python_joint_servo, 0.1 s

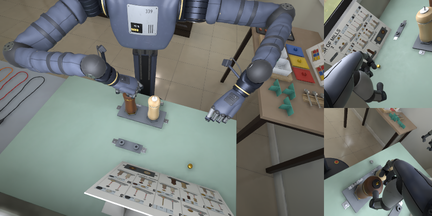R joints 65 41 -71 121 96 -73 -23, 349 -51 164, -13 -7 -99, -17 98 -5, 23, tips 17 20 107, 17 73 107, 6 43 70, -10 42 62, -22 40 57. L joints 116 78 -123 114 105 -46 -22, 473 298 192, 0 0 -100, -64 77 0, 23, tips 16 -20 106, 16 -73 108, 6 -43 74, -10 -40 66, -21 -39 60. Torso joints 769. Base. Camera 788 42 711, -55 8 -83, 1 100 9
right.servo_j([1.139, 0.715, -1.241, 2.107, 1.668, -1.267, -0.400])
right.gripper.move(0.023)
right.move_thumb(0.017, 0.020, 0.107)
right.move_index(0.017, 0.073, 0.107)
right.move_middle(0.006, 0.043, 0.070)
right.move_ring(-0.010, 0.042, 0.062)
right.move_little(-0.022, 0.040, 0.057)
left.servo_j([2.016, 1.355, -2.144, 1.983, 1.833, -0.798, -0.384])
left.gripper.move(0.023)
left.move_thumb(0.016, -0.020, 0.106)
left.move_index(0.016, -0.073, 0.108)
left.move_middle(0.006, -0.043, 0.074)
left.move_ring(-0.010, -0.040, 0.066)
left.move_little(-0.021, -0.039, 0.060)
torso.move(0.769)
base.move(0.000, 0.000, 0.000)

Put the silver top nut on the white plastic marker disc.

right.servo_j([1.150, 0.713, -1.233, 2.108, 1.681, -1.277, -0.393])
right.gripper.move(0.024)
right.move_thumb(0.016, 0.020, 0.107)
right.move_index(0.017, 0.074, 0.107)
right.move_middle(0.006, 0.043, 0.073)
right.move_ring(-0.010, 0.042, 0.063)
right.move_little(-0.021, 0.039, 0.058)
left.gripper.move(0.024)
